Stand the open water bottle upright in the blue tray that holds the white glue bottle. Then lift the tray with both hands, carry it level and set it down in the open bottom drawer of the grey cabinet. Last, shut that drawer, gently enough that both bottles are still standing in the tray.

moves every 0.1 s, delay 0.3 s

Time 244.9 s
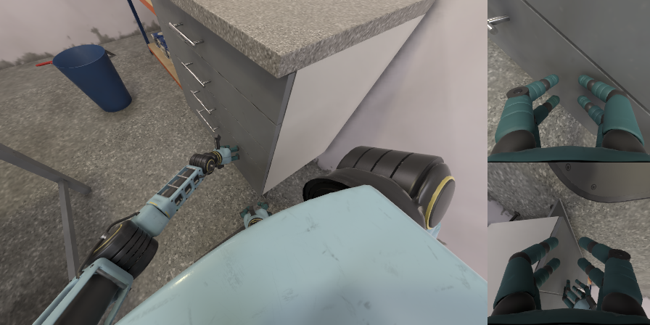C559 R513657290503582557407524471029t519478631i519522631m481522631r481478631e587601254 L488652357539561568592470474028t518522631i519478631m481478631r481522631e441592252

L459489470
L464490474
L471493479
L481495486
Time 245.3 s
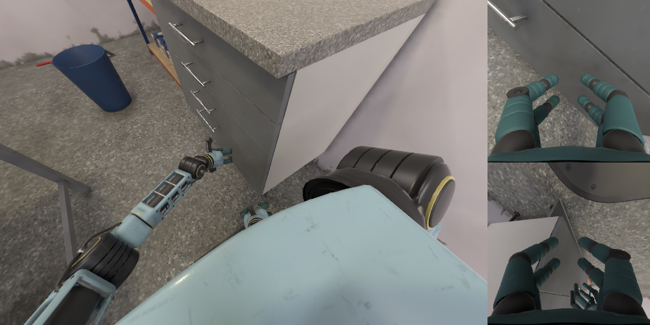C559 R513657290503582557408524471029t519478631i519522631m481522631r481478631e587601254 L479650351539562568592470474030t519524632i519478631m481478631r481522631e430595246

hold
hold
hold
hold
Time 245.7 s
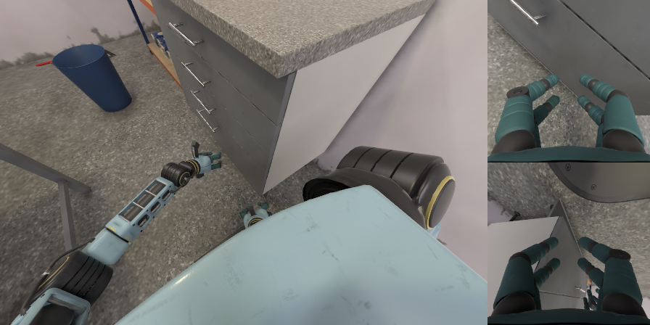C559 R513657290503582557408524471029t519478631i519522631m481522631r481478631e587601254 L469648344539562568592470474029t519523631i519478631m481478631r481522631e419596238

hold
hold
hold
hold
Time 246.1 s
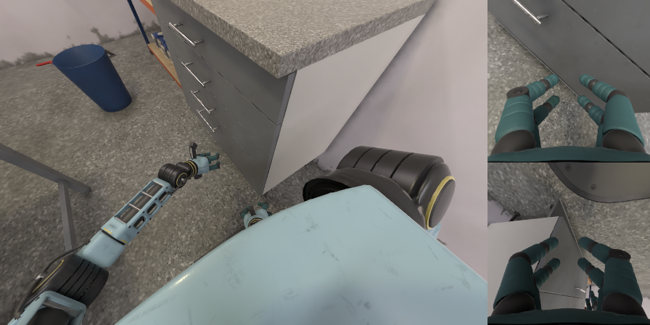C559 R513657290503582557408524471029t519478631i519522631m481522631r481478631e587601254 L468647343539562568592470474029t519523631i519478631m481478631r481522631e418596237

hold
hold
hold
hold
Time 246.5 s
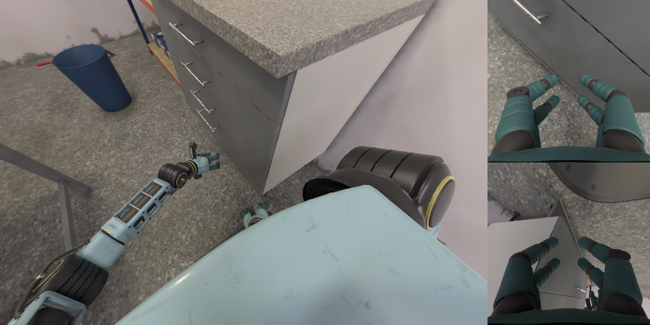C559 R513657290503582557408524471029t519478631i519522631m481522631r481478631e587601254 L468647343539562568592470474029t519523631i519478631m481478631r481522631e418596237

hold
